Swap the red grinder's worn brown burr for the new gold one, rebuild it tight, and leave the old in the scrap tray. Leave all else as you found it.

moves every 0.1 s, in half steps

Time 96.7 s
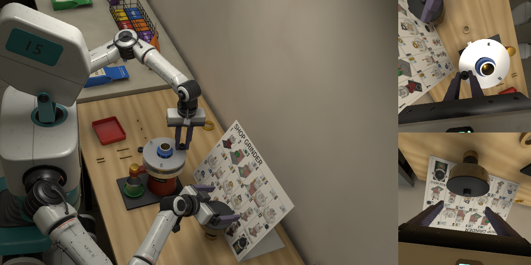C544 R563819495569553550442499581128e486785393 L524811548500600500403500474024e468739599

L500500500500384500500
L500500500500384500500
L500500500500384500500
L500500500500384500500e496478491
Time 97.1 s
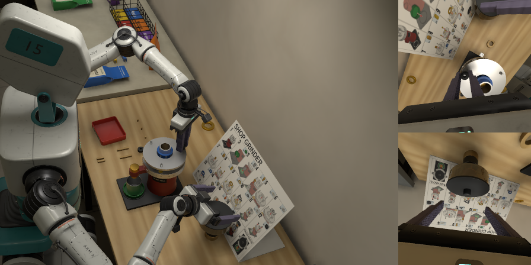C544 R564819495569553550442499581128e486785393 L524811548500600500459500409024e468735597

L501500502500384500500
L501500502500384500500
L501500502500382500500
L501500502500382500500
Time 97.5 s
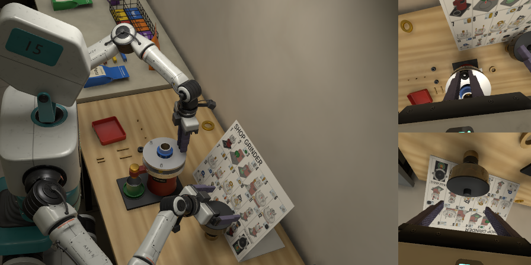C544 R564819495569553550442499581128e486785393 L524811548500600500545500411024e467730595

L501500502500384500500e493472486
L501500502500384500500
L501500502502384499500
L501500502502384499500
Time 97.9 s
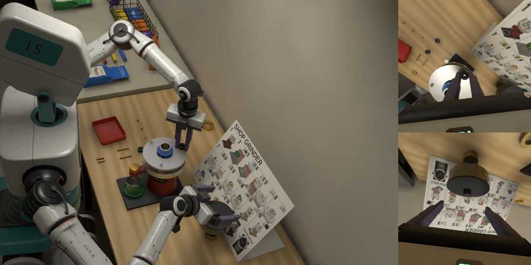C544 R564819495569553550442499581128e486785393 L524811548500600500598500479024e465725592

L500500500500384500500
L500498500500392500500
L500496500500434500500
L500492500502478499500
